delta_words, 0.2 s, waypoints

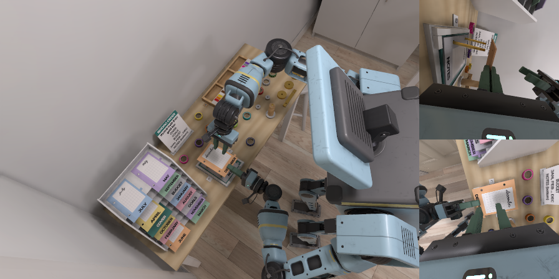R -44 1010 462, -15 97 -21, -81 0 58, 30. L -9 1128 424, -81 -1 59, 0 -100 -2, 2. Base. Camera 1224, -8 89 45, 100 9 0

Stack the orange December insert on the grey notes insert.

R right 0 L right 1 down 9 away 6 tipaway 0 open 1 B500500500
